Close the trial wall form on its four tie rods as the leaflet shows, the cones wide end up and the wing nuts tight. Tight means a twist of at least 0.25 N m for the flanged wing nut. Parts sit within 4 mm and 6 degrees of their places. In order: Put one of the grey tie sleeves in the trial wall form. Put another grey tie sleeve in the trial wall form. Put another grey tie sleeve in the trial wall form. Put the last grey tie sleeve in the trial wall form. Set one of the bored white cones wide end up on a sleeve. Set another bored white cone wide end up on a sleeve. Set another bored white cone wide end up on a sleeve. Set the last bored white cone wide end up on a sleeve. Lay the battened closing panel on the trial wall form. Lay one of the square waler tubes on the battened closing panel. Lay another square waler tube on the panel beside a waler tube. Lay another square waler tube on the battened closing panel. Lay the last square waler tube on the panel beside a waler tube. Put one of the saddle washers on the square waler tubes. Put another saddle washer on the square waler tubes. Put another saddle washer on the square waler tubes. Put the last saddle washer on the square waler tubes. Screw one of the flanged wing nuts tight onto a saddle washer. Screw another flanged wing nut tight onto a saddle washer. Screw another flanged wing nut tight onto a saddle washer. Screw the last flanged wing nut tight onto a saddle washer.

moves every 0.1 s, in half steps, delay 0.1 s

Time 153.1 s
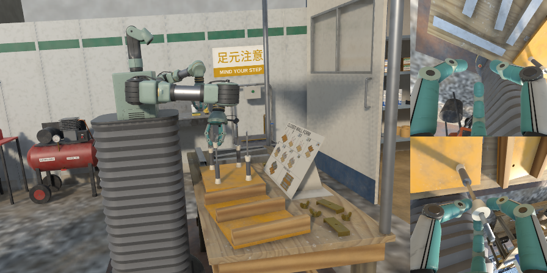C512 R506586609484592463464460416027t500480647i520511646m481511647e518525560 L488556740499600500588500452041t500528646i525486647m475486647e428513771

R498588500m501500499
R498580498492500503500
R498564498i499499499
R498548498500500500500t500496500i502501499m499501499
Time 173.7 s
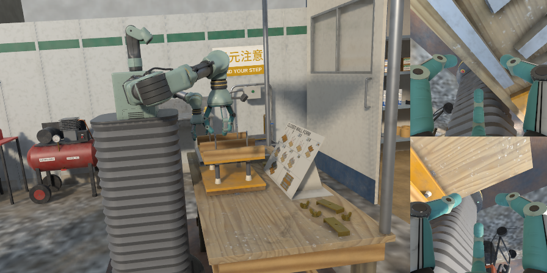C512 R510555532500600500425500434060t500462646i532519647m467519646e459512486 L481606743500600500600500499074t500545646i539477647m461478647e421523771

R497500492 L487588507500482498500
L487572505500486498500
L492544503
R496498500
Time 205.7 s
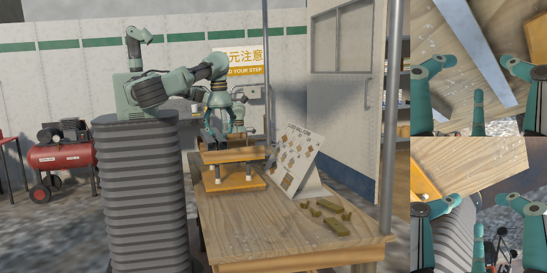C512 R510556529500600500424500435060t500462646i532519647m467519646e457513485 L543622711500600500513500401074t500545647i539478646m461478647e484536739

hold
hold
hold
L496510502
L494526501
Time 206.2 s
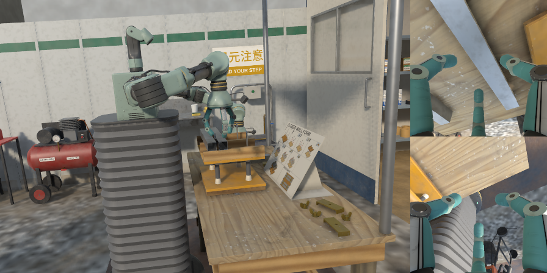C512 R510556529500600500424500435060t500462646i532519647m467519646e457513485 L543623710500600500513500401074t500545647i539478646m461478647e484537739

L494546501
L496556502
L496558502
L498550500t500496500i497502500m504502500
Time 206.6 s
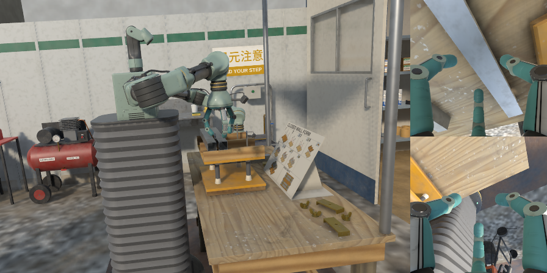C512 R510556529500600500424500435060t500462646i532519647m467519646e457513485 L543630711500600500513500401074t500545647i539478646m461478647e484540737

L498532502t500495500i496502500
L498516500t500495500i496502500m504502500
Lt500495500i496502500m505503500
Lt500495500i496502500
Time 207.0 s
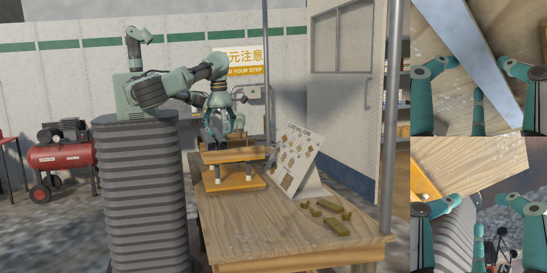C512 R510556529500600500424500435060t500462646i532519647m467519646e457513485 L543636711500600500513500401065t500540647i535479646m465480647e484545735

Lt500495500i496502500m505503500
Lt500501500i496502500m505503500
Lt500501500i496502501m505503500
Li496502501m505503500
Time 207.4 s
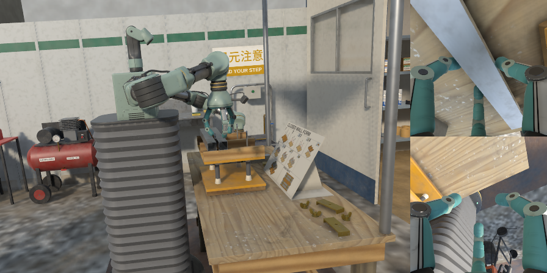C512 R510556529500600500424500435060t500462646i532519647m467519646e457513485 L543636710500600500513500401056t500538647i531482646m471483647e484545735

Li496503500m505503500
Li495503500m505503500
Li495503500m505503500
Li495503500m505504500
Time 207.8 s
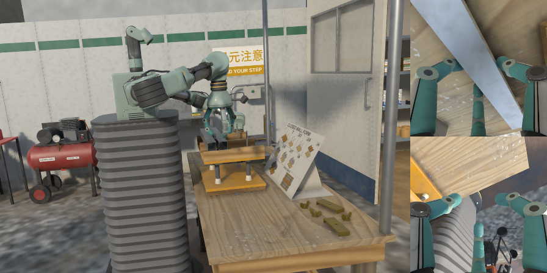C512 R510556529500600500424500435060t500462646i532519647m467519646e457513485 L543636711500600500513500401050t500539647i526484647m475485647e484545735

Li500501499m506504499
Lm506505499
Lm506505499
Lm506505499
Lm506506498
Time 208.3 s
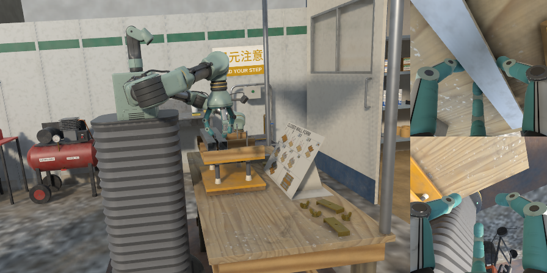C512 R510556529500600500424500435060t500462646i532519647m467519646e457513485 L543636711500600500513500401046t500539647i525485646m480486648e484545735

Lm507506498
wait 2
Lm506507498
hold
Lt500498499m502505498
Lt500488497i489506496m512511493
Lt500479494i478513490m523517485
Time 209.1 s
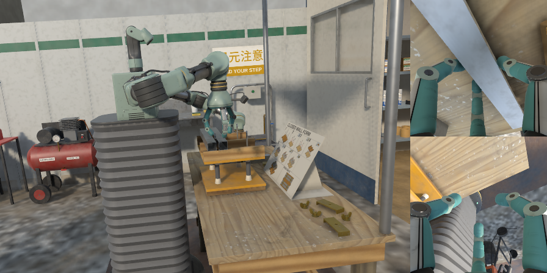C512 R510556529500600500424500435060t500462646i532519647m467519646e457513485 L543636711500600500513500401044t500540647i525486646m484487648e484545735

Lt500473491i473516485m529521478
Lt500473490i482514489m522520482
Lt500470489i491514493m514521487
Lt500472490i494515494m511521488
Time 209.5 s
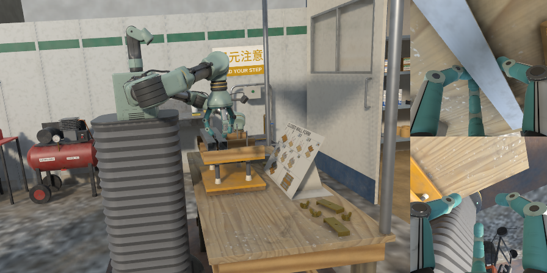C512 R510556529500600500424500435060t500462646i532519647m467519646e457513485 L543636711500600500513500401028t500538647i510488641m497489643e484545735

Li494516494m510522488
hold
Li494517493m509523488
L498494502
L499482506i495517494m508524489
L501462512500498500500i496517494m507524489
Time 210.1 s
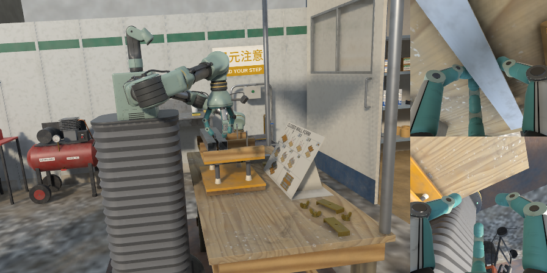C512 R510556529500600500424500435060t500462646i532519647m467519646e457513485 L543636711500600500513500401028t500539647i511489642m497489643e484545735

L503426525500492500500
L506390537500484500500t500471489i497517494m505524489
L507358547498474498500t500470489m503524490
L507344547498468500500i498516494m503524490
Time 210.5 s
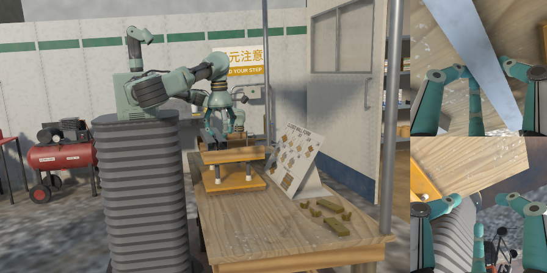C512 R511556529500600500424500435060t500462646i532519647m467519646e457513485 L544629714500600500516500401027t500540647i512491642m498490643e484540738

L507338547498462500500i498516495m502524491
L505336543498460500500
L504336535498456500500i499517495
L503336527498454500500
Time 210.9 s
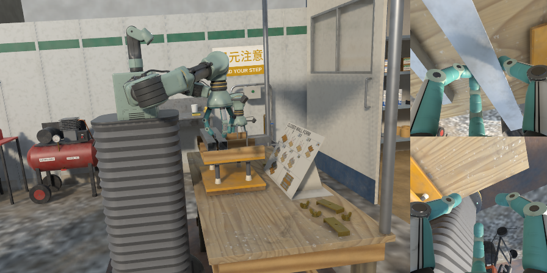C512 R510556529500600500424500435060t500462646i532519647m467519646e457513485 L545606721500600500534500406027t500540647i512491642m497491643e481527745

L501334512498452500500
L496336498498450500500
L491340473498448498500
L484350448498448498500i500517495m501523492
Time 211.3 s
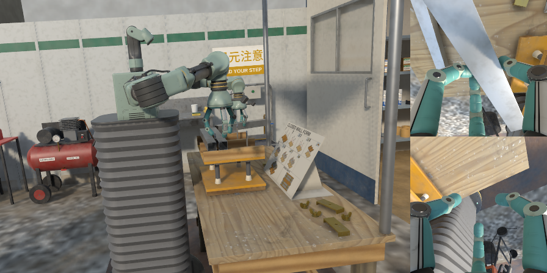C512 R510556529500600500424500435060t500462646i532519647m467519646e457513485 L546581724500600499556499417027t500541647i512491643m497491643e479514747

L479366417498446498500
L474386392498446500500
L470410372498446500500
L468430357498446500500
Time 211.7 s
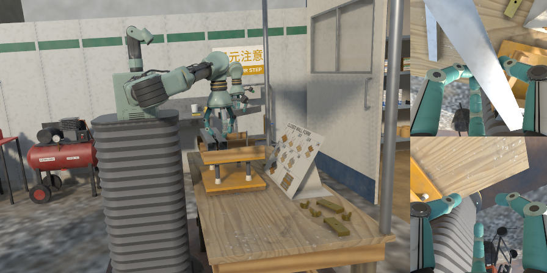C512 R510556529500600500424500435060t500462646i532519647m467519646e457513485 L544560714501600498578498437027t500541647i512491643m497491643e479503746

L467448351500446500500
L465460347500448498500
L465470347498448498500e558506430
L463480347498450498500e559510424
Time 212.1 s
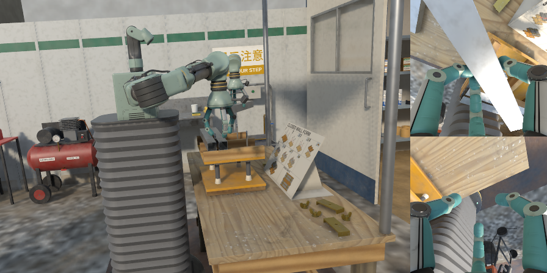C512 R510556529500600500424500435060t500462646i532519647m467519646e457513485 L539552691502600499592498461027t500541647i512491643m497491643e485499738

L463488347498452498500t500469488m500523492
L463494347498454498500
L463502345498456498500
L465514349498458498500
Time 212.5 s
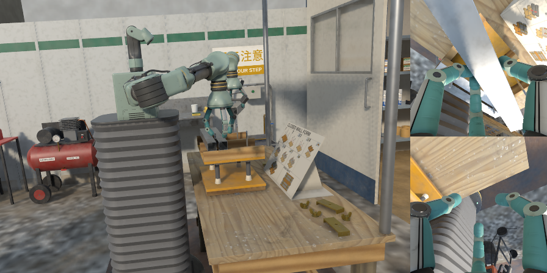C512 R510556529500600500424500435060t500462646i532519647m467519646e457513485 L534550667503600499599497486027t500541647i512492643m497491643e494501726

L468532361498462498500
L471548382498468498500
L477554417498476498500
L484548450
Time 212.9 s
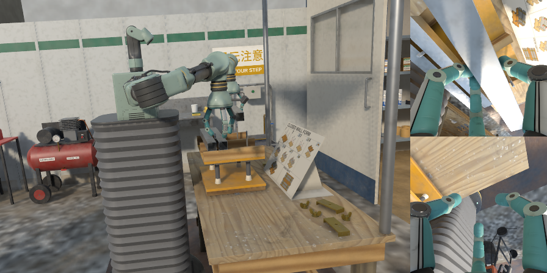C512 R510556529500600500424500435060t500462646i532519647m467519646e457513485 L530555645503600500600497507027t500541647i512492643m497491643e502505710

L491532477498492500500
hold
hold
L496494500500500498500
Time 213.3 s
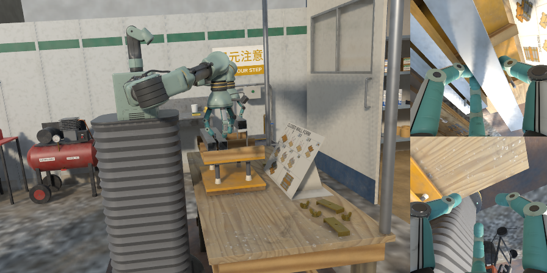C512 R510556529500600500424500435060t500462646i532519647m467519646e457513485 L528562638503600499599497514027t500541647i512492643m497491643e505511705

hold
hold
L496504500504498502500
L494522495507496507500
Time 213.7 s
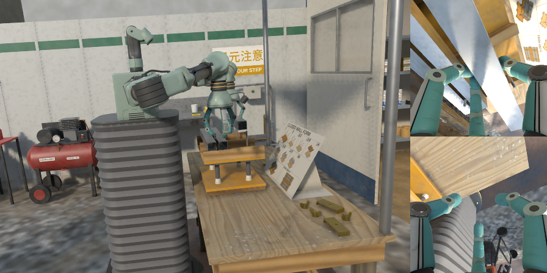C512 R510556529500600500424500435060t500462646i532519647m467519646e457513485 L528563638503600499599497514027t500541647i512492643m497491643e505511705

L494552495507494507500
L496576498
L500578502e503564490
L502566502500500500500e501558494
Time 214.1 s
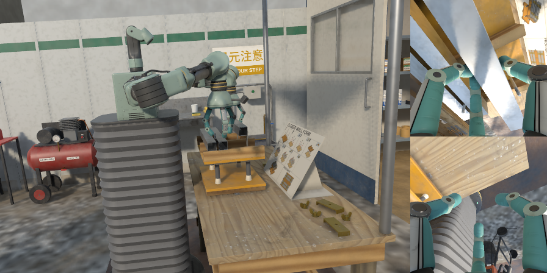C512 R510556529500600500424500435060t500462646i532519647m467519646e457513485 L528569637500600503599500516027t500541647i512492643m497491643e506515702

L504548502e498544498
L504532502e501526492
L506520503e501516492
L504516502t500475492i498509497m502516495e501512494
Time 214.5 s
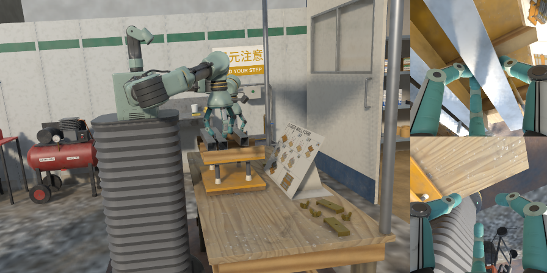C512 R511556529500600500424500435060t500462646i532519647m467519646e457512485 L529580637499600503599500517027t500541647i512492643m497491643e505523702

L504508502t500491498i500504499m501504499
Lt500501500i501500500m499500500
Lt500503500i502500500m498500500
Lt500503500i503499500m496500500
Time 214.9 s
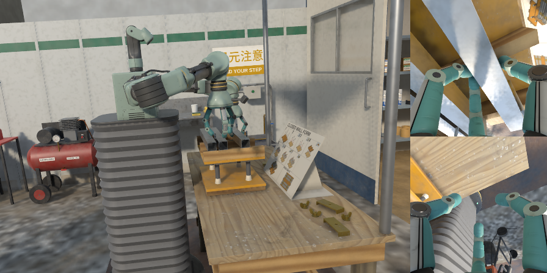C512 R510556529500600500424500435060t500462646i532519647m467519646e457512485 L530582637500600503599500516030t500542647i512490643m497490644e505524702

Lt500504500i504499500m495499500
L498498502t500511500i522490503m476491502
Lt500516500i528486503m462483501
Lt500511500m463485501
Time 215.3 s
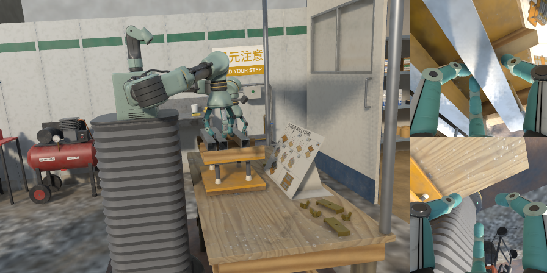C512 R510556529500600500424500435060t500462646i532519647m467519646e457512486 L530582637500600503599500516043t500548647i520487644m489487644e505524702

Lt500502500i512493501m480492501
Lt500496500i505497501m494499501
Lt500494499
Lt500494500m501501500
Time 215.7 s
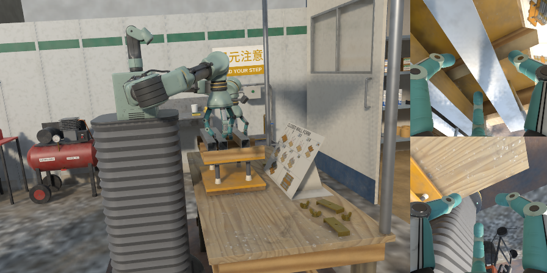C512 R510556529500600500424500435060t500462646i532519647m467519646e457512485 L530582637500600503599500516089t500557647i542475647m456474647e505524702

Lt500495500
hold
hold
hold
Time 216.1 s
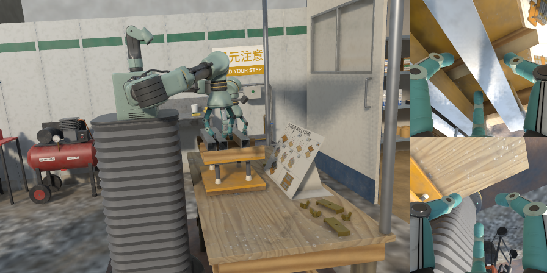C512 R510556529500600500424500435060t500462646i532519647m467519646e457512485 L530582637500600503599500516084t500550647i543475647m457475647e505524702

hold
hold
L498498504
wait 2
L496480504
L496460504
L492434513
L487420527
L473416563
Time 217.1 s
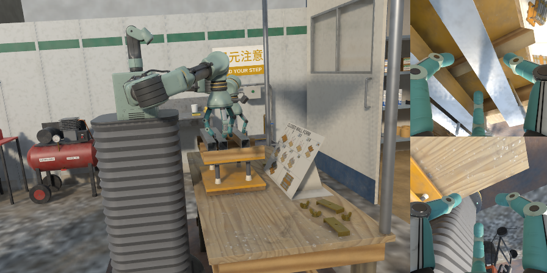C512 R510556529500600500424500435060t500462646i532519647m467519646e457512485 L529578638500600503599500517084t500550647i543475647m457475647e505521702

L458420600
L444430635
L436438654
L434448659498500500500
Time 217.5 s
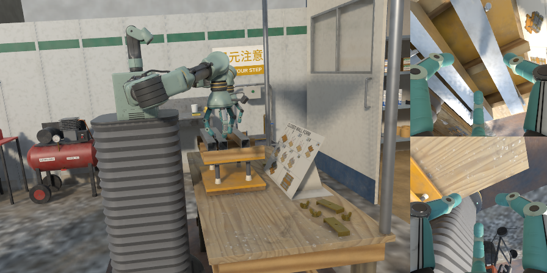C512 R510556529500600500424500435060t500462646i532519647m467519646e457512485 L525566650500600503599499516084t500550647i543475647m457475647e501513715

L432456657
L432466659
L431472663
L428476669
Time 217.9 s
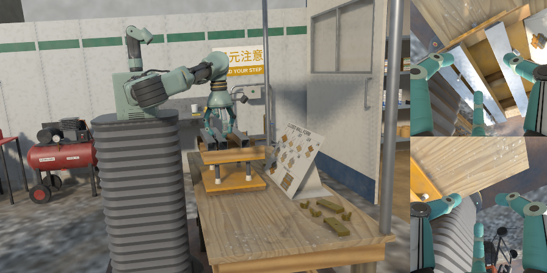C512 R510556529500600500424500435060t500462646i532519647m467519646e457512485 L515559674501600502599499516084t500550647i543475647m457475647e487509738

L428480671
L429486667498500502500
L431490661
L436494652
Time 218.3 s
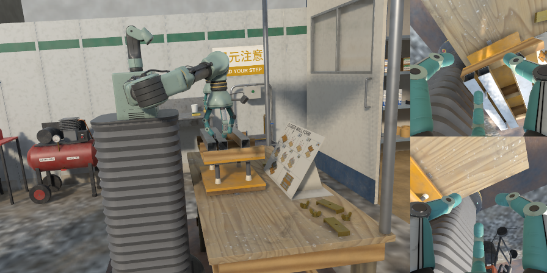C512 R510556529500600500424500435060t500462646i532519647m467519646e457513485 L504555700500600501599499516084t500550647i543475647m457475647e465507757

L440498642500500500500
L442500638
L443504632
L451504611
